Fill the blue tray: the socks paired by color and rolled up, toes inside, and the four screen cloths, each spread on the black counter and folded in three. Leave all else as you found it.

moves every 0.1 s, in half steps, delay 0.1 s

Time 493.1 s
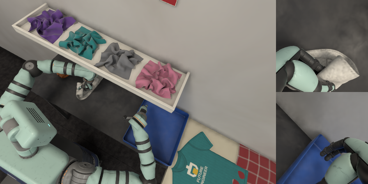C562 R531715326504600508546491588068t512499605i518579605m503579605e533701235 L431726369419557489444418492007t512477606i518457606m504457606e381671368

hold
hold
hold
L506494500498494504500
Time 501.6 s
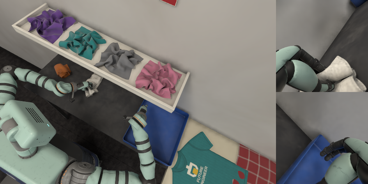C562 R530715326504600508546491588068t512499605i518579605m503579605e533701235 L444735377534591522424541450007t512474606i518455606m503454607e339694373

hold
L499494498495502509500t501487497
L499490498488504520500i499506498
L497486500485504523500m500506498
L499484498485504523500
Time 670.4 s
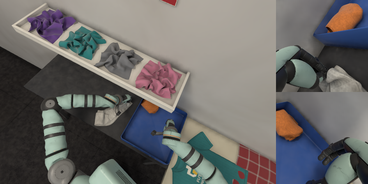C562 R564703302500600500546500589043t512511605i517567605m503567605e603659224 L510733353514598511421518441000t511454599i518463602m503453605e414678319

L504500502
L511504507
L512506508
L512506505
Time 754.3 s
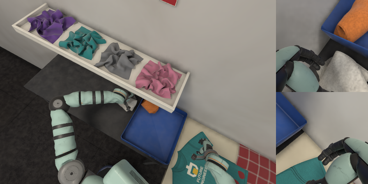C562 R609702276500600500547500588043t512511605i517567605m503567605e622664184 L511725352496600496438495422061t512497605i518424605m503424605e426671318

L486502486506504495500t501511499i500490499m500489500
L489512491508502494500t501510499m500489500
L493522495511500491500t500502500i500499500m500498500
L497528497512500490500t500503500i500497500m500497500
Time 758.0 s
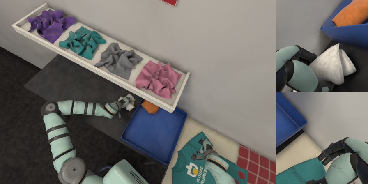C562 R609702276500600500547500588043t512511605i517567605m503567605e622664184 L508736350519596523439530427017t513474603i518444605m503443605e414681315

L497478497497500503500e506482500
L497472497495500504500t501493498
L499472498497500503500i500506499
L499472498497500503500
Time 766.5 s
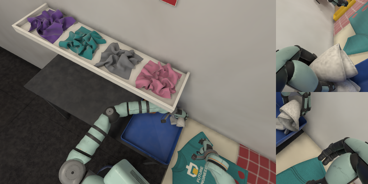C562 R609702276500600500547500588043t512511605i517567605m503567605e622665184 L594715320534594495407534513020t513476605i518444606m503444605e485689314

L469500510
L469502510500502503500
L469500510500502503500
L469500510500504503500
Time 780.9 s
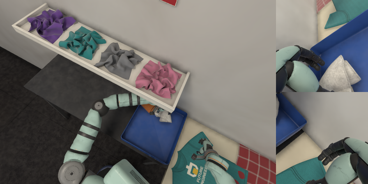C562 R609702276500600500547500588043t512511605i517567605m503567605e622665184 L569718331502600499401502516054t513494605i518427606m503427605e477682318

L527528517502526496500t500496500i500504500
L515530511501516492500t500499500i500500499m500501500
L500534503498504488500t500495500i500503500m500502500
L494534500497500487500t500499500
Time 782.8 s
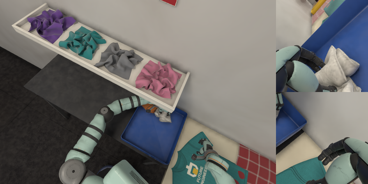C562 R609702275500600500547500588043t512511605i517567605m503567605e622664184 L574734334519598494407520530036t512484604i518436605m503436606e477697317

L496502498498500494500t501485497i500510498m500506498
L496502498496500493500t501485496i500511498m500507498
L496500498498500491500t501488497
L494498500499500493500t501490498i500507499m500505500
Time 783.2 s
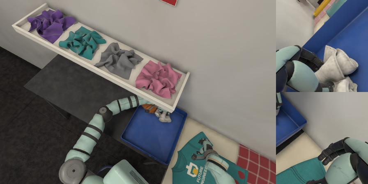C562 R609702276500600500547500588043t512511605i517567605m503567605e622664184 L573735334523597492408524530021t513475603i518442604m503440604e475699318

L494500500498500494500t501491498i499507499
L496500498498500494500t501491497i499508498m500505499
L496500498498500494500t501490497m500506499
L494500500498500494500i500509498
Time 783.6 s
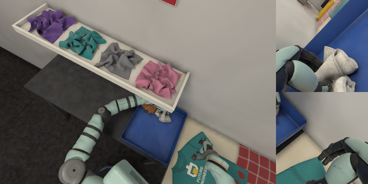C562 R609702275500600500547500588043t512511605i517567605m503567605e622664184 L573735334528596491409529529017t513472603i517444605m503442605e473701318

L494500500498500494500
L496500498498500494500t501490497
Lt501489497m501506498
Li500509497
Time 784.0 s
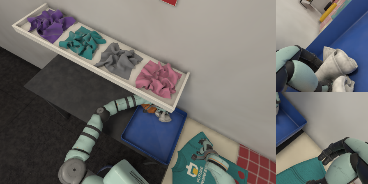C562 R609702275500600500547500588043t512511605i517567605m503567605e622664184 L573735334532594490410534529016t513472603i518444605m503443605e472703318

hold
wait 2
L497492497502500506500
L497482497505500512500i499509498
L499476498504500515500
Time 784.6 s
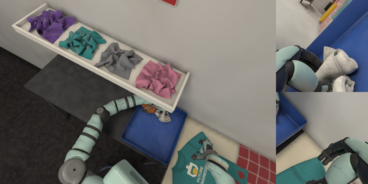C562 R609702276500600500547500588043t512511605i517567605m503567605e622664184 L573734334530595491409531529015t513472603i518445605m504444605e473701319

L497476497504500515500
L497476497504500515500t501488496i500509497
L497476497504500515500m500505499
hold
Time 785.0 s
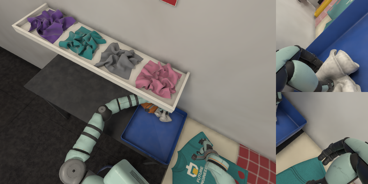C562 R609702276500600500547500588043t512511605i517567605m503567605e622664184 L572730334520598494407521530015t514472603i517445605m504445605e475696318

L499492498
hold
Lt500487496
Li499509498
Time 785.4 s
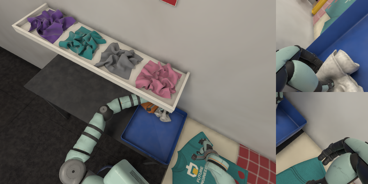C562 R609702276500600500547500588043t512511605i517567605m503567605e622664184 L573729334517598495406517530014t514473603i518446605m504445605e477694318

hold
L496492498501500504500
L496484498505500512500t501486495i500510497m500505498
L496478498507500518500
L496476498507500520500
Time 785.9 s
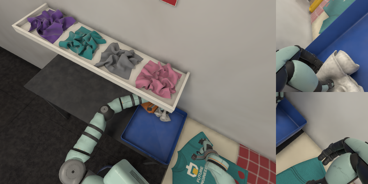C562 R609702276500600500547500588043t512511605i517567605m503567605e622664184 L572727335511599497405511530014t514472604i517446605m504446605e478692317

L495476497507500520500
L494474500507500520500
L494478500507500520500
L492480499508500522500
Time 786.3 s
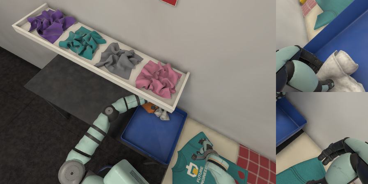C562 R609702276500600500547500588043t512511605i517567605m503567605e622664184 L571722335493600502405493531014t514472604i518446605m503446605e487683313

L489484499509500524500
L489486499509500524500
L490484501508500522500
L490484501508500522500
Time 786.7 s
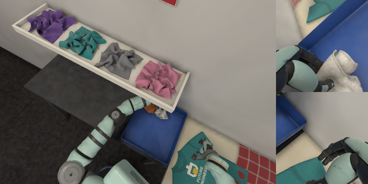C562 R609702276500600500547500588043t512511605i517567605m503567605e622664184 L569719336478597507407477530014t514472604i518447605m503446605e493679308

L489488496507500520500
L489492493
hold
hold
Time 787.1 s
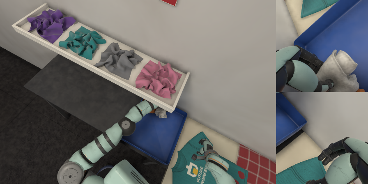C562 R609702275500600500547500588043t512511605i517567605m503567605e622664184 L569717336467594510410466529013t514472604i518447605m503446605e506677296

hold
hold
hold
L494506492e483506520
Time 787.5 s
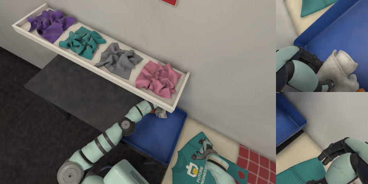C562 R609702276500600500547500588043t512511605i517567605m503567605e622664184 L568718336467594510411466529013t514472604i518447605m503446605e506677296

L492514491e470510533
L491518492499500498500e472514529
L492516491e481512518
L492518491
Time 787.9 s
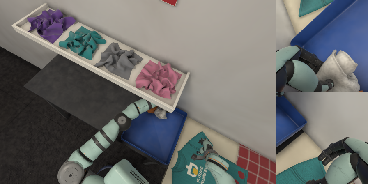C562 R609702276500600500547500588043t512511605i517567605m503567605e622665184 L568721335468594510410466529013t514472604i518447605m503446605e501678302

L495516491500500497500
L499514490498500494500
L504512492496500493500
L508510491497500490500
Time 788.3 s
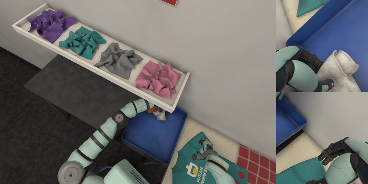C562 R609702276500600500547500588043t512511605i517567605m503567605e622665184 L569725334470595509410469529013t514472604i518447605m503446605e497680305

L509510489497500490500
L509510492498500491500
L511510491498500491500
L511508491497500490500
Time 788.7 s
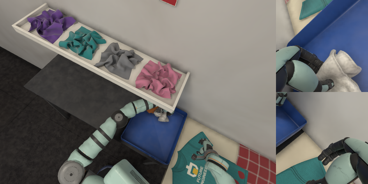C562 R609702276500600500547500588043t512511605i517567605m503567605e622665184 L573728332478597507407477530013t514472604i518447605m503446605e496683306

L511506491497500490500
L511506491498500491500
L511506491498500491500
L511506491498500491500
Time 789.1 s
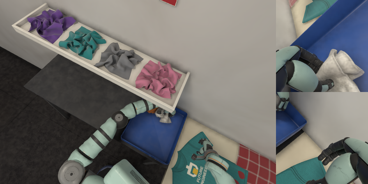C562 R609702276500600500547500588043t512511605i517567605m503567605e622665184 L577731331484599505406483530013t514472604i518447605m503446605e497685306

L509506492497500490500
L509506492497500490500
L509504492498500491500
L509504492498500491500
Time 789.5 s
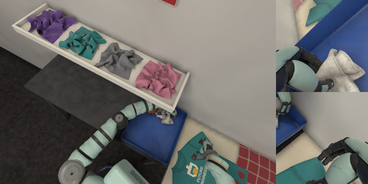C562 R609702276500600500547500588043t512511605i517567605m503567605e622665184 L580732330490599503405490531013t514472603i518447605m503446605e497687306

L508504491498500491500
hold
hold
hold
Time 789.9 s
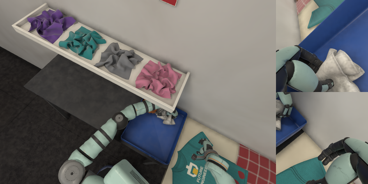C562 R609702276500600500547500588043t512511605i517567605m503567605e622665184 L582733329494600502405494531013t514472603i518446605m503446605e497688306

L492480494
L485462492500498500500
L481454490
L481454490500498500500
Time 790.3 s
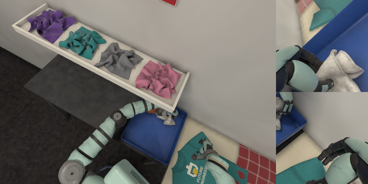C562 R609702276500600500547500588043t512511605i517567605m503567605e622665184 L580729328494600502405494530013t514472603i518446605m503446605e495686308

L482454491
L481456490500498503500
L470464483502498512500e488468505
L458474478504498517500
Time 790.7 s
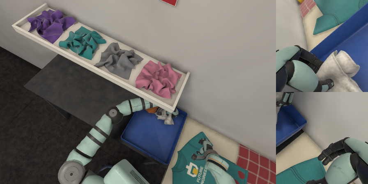C562 R609702276500600500547500588043t512511605i517567605m503567605e622665184 L577719326492600503405492529013t514472603i518446605m503446605e490681311

L451480476507498520500
L450480474505498522500
L451480476505498525500
L451480476505498525500
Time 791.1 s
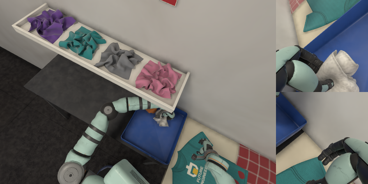C562 R609702276500600500547500588043t512511605i517567605m503567605e622665184 L566715321477597507407476526013t514472603i518447605m503446605e484673313

L453482475506498523500
L452482477506498523500
L458490481506498526500
L463500484506498529500
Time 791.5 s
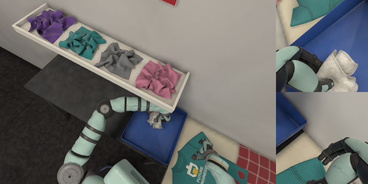C562 R609702276500600500547500588043t512511605i517567605m503567605e622665184 L555712316458590512413456523013t514472603i518447605m503446605e481665312

L466502484506498529500
L467502486506498529500
L467504486506498529500
L466504484508498528500
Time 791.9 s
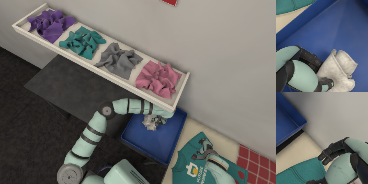C562 R609702276500600500547500588043t512511605i517567605m503567605e622665184 L548713314441580514423440519013t514472603i518447605m503446605e483662310

L464504486509498529500
L466504487507498530500m500505499
L467504486506498529500
L468502487506498526500
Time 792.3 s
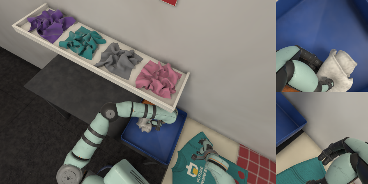C562 R609702276500600500547500588043t512511605i517567605m503567605e622665184 L541714311425564517438423514013t514472603i518447605m503446605e486660307

L478500492504500517500
hold
hold
hold
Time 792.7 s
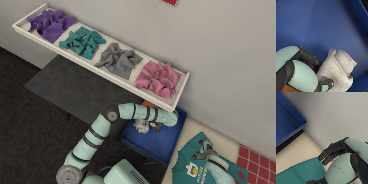C562 R609702276500600500547500588043t512511605i517567605m503567605e622665184 L537714310419556519446417512013t514472603i518447605m503447605e488658305

hold
hold
hold
hold
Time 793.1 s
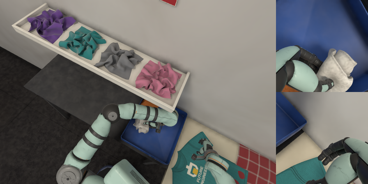C562 R609702276500600500547500588043t512511605i517567605m503567605e622665184 L537714310419556519446417512013t514472603i518447605m503447605e488658305

hold
hold
hold
hold
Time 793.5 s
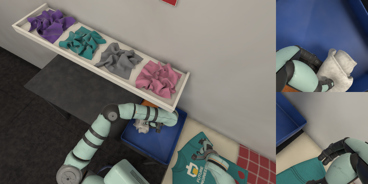C562 R609702276500600500547500588043t512511605i517567605m503567605e622665184 L537714310419556519446417512013t514472603i518447605m503447605e488658305

hold
hold
hold
hold
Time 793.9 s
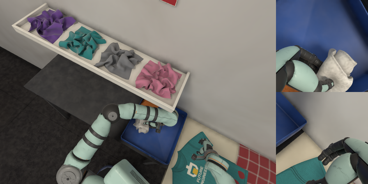C562 R609702276500600500547500588043t512511605i517567605m503567605e622665184 L537714310419556519446417512013t514472603i518447605m503447605e488658305

hold
hold
hold
hold
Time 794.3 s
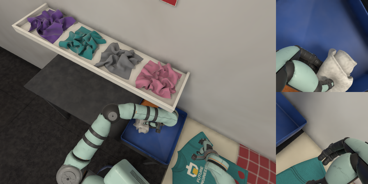C562 R609702276500600500547500588043t512511605i517567605m503567605e622665184 L537714310419556519446417512013t514472603i518447605m503447605e488658305

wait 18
L503514497501500502500
L509530495
L512536495500500503500
L512534495
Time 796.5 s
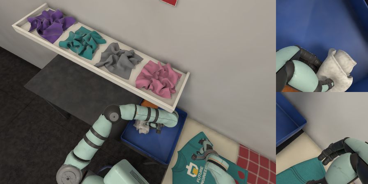C562 R609702276500600500547500588043t512511605i517567605m503567605e622665184 L539718309419555519446417512012t514472603i518447605m503447605e490660305

L519528492
L526522491
L529520488
L529520488
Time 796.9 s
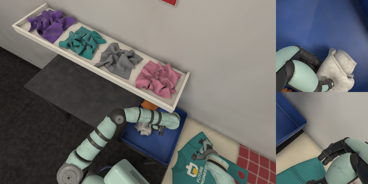C562 R609702276500600500547500588043t512511605i517567605m503567605e622665184 L544726308418554518447416512012t514472603i518447605m503447605e498668302

L529518491500500497500
L530516493
L530516493500500494500e530540480
L526514491500500494500e524542482
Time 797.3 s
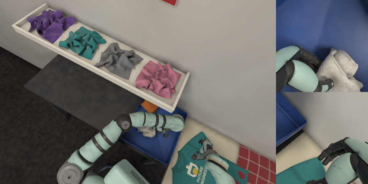C562 R609702276500600500547500588043t512511605i517567605m503567605e622665184 L552730306419555518446417512012t514472603i518447605m503447605e504674297

L513508494
hold
hold
hold
